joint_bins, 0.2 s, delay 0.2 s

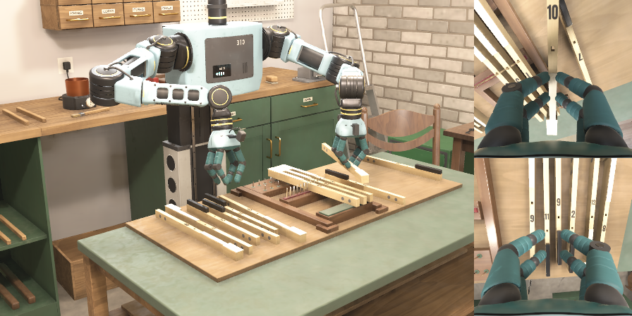R joints 65 68 -80 124 -120 81 -34, 438 -266 122, 24 -9 -97, 1 -100 10, 22, tips 19 -19 131, 19 19 131, -19 19 131, -19 -19 131. L joints 70 20 -74 71 -111 92 110, 552 99 121, 1 0 -100, 47 88 1, 5, tips 19 10 130, 19 -11 131, -19 -11 130, -19 11 130. Torso joints 766. Base. Camera 1696 -1213 652, -76 59 -29, 62 78 -2

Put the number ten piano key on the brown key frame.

123 141 128 124 128 113 117 50 128 128 128 128 128 128 128 128 128 128 128 128 130 123 122 133 131 127 84 0 128 128 128 128 128 128 128 128 128 128 128 128 128 128 128 128
